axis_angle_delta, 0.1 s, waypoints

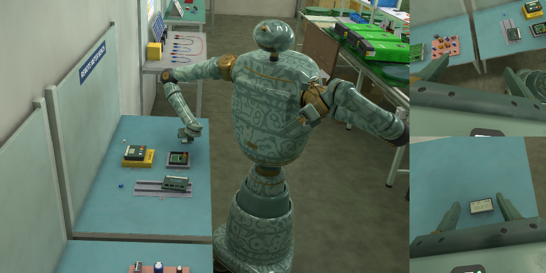R 153 -429 793, -42 -68 -60, -85 53 0, 72. L 408 303 1201, 51 -53 -67, -85 -44 -30, 110. Base. Camera 1420 914 1774, -64 -61 -47, -71 70 5

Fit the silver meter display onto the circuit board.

right position: -0.1 -0.1 -0.2; rotation: -0.03 -0.12 -0.99 0.7
left position: 0.0 0.0 0.0; rotation: -0.39 -0.89 0.22 0.1
base: 0.0 0.0 0.0
